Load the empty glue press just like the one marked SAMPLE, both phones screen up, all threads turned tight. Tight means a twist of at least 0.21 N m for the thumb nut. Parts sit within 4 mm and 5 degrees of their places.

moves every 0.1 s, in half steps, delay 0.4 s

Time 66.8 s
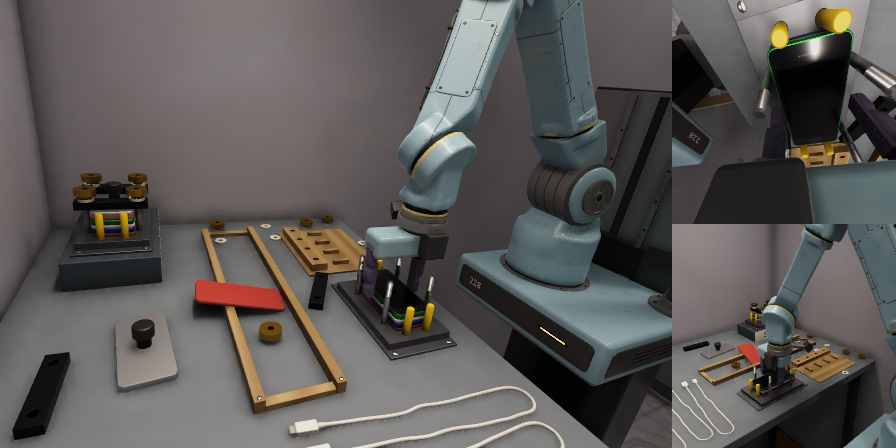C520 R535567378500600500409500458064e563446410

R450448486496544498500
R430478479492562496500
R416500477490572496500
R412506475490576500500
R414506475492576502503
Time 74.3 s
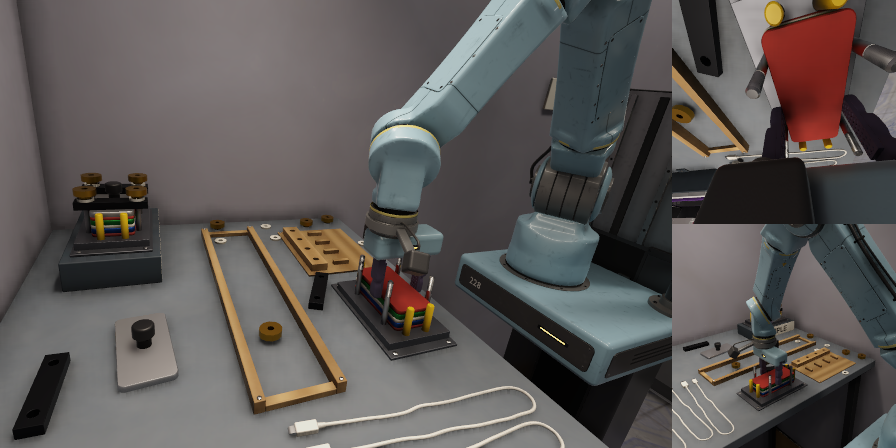C520 R523566370500600500591500542057e574452381

R498500500
R494496498
R496486498
R496476498500498500500
R478462492500478500500
R454452480500454500500
R438454474500438500500
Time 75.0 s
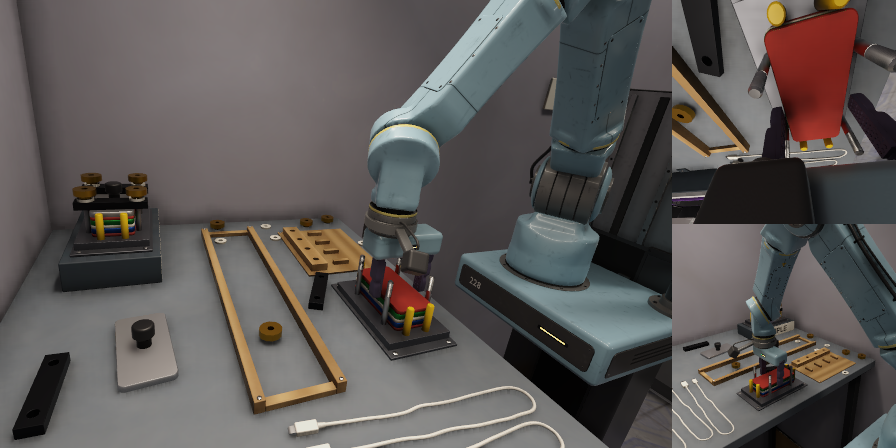C520 R522566370500600500591500542064e574452381

R432464469500430500497
R428482467500426500500
R428500467500426500493
R430510469500428500500
R430512469500428500495
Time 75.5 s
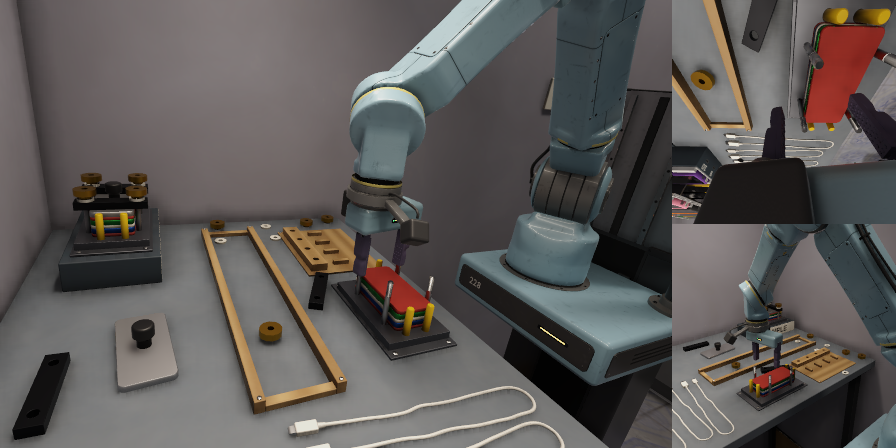C520 R514556366499600500574501567064e572451385

R430512469500426500500
R428512467500426500495
R428512467500428500500
R428512469500426500495
R430512469500426500500
